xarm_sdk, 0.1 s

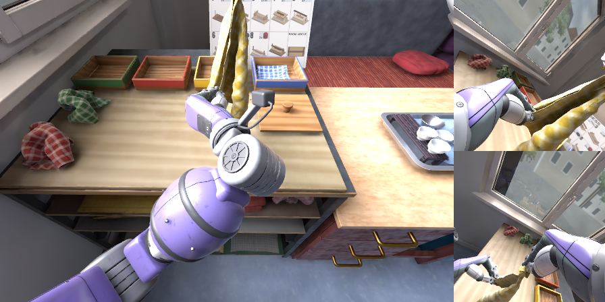R 589 -1 375, 0 9 -100, 17 98 9, 0, tips 12 45 123, 22 47 125, 2 52 126, -13 47 121. L 561 21 190, 94 -24 -24, -25 -97 0, 0, tips 14 -45 124, 22 -51 126, 5 -50 125, -12 -47 122. Base. Head 0 50. Camera 197 0 434, 64 0 -77, 0 -100 0
right.set_servo_cartesian([588.6, -1.2, 375.3, 174.9, -0.9, 170.5])
right.set_gripper_position(0)
right.move_thumb(11.8, 44.8, 123.0)
right.move_index(21.8, 47.3, 124.7)
right.move_middle(2.1, 51.8, 126.4)
right.move_ring(-13.0, 47.0, 121.4)
left.set_servo_cartesian([560.9, 20.5, 190.5, -178.9, -76.1, -15.6])
left.set_gripper_position(0)
left.move_thumb(13.9, -44.9, 123.9)
left.move_index(21.8, -50.5, 125.7)
left.move_middle(4.5, -50.0, 125.0)
left.move_ring(-12.4, -46.5, 121.9)
base.move(0.0, 0.0, 0.0)
head.move(0.1, 50.0)

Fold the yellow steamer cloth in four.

right.set_servo_cartesian([587.5, -10.1, 372.3, 174.6, -2.0, 163.0])
right.move_thumb(21.0, 82.8, 99.1)
right.move_index(18.1, 23.2, 111.4)
right.move_middle(5.7, 35.6, 117.7)
right.move_ring(-13.0, 47.7, 121.3)
left.set_servo_cartesian([560.9, 29.7, 194.4, -178.1, -72.3, -23.9])
left.move_thumb(20.8, -85.1, 98.3)
left.move_index(17.9, -24.1, 112.1)
left.move_middle(5.0, -38.1, 118.5)
left.move_ring(-12.5, -46.5, 121.9)
base.move(-0.1, 0.0, 0.0)
head.move(0.0, 50.0)
